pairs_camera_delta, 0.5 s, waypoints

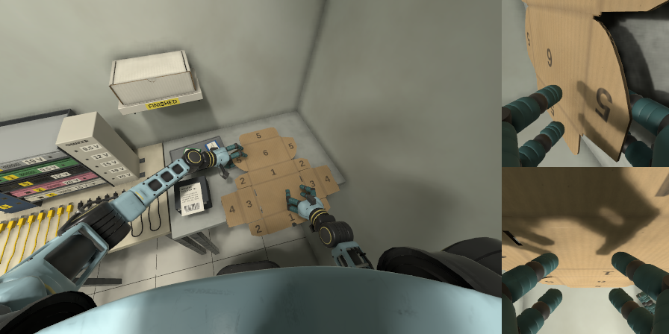R 174 103 692, -28 -38 88, -94 28 -18, 44, tips 18 -30 132, 19 30 131, -19 30 131, -19 -30 131. L -49 -48 769, 71 -13 69, -54 54 65, 38, tips 18 27 131, 19 -27 131, -19 -27 131, -19 27 131. Base. Head -7 57. Camera 1480, 0 -54 -84

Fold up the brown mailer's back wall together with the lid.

R: position x=-7 y=-1 z=+27 rotation rx=+2.4 ry=-0.8 rz=+0.5 grip=+1 thumb thumb_x=+0 thumb_y=+0 thumb_z=+0 index index_x=+0 index_y=+0 index_z=+0 middle middle_x=+0 middle_y=+0 middle_z=+0 ring ring_x=+0 ring_y=+0 ring_z=+0 | L: position x=+5 y=+4 z=-33 rotation rx=+17.1 ry=+2.0 rz=+8.4 thumb thumb_x=+0 thumb_y=-1 thumb_z=+0 index index_x=+0 index_y=+0 index_z=+0 middle middle_x=+0 middle_y=+0 middle_z=+1 ring ring_x=+0 ring_y=+0 ring_z=+1 | base forward=+0 left=+0 turn_left=+0.0
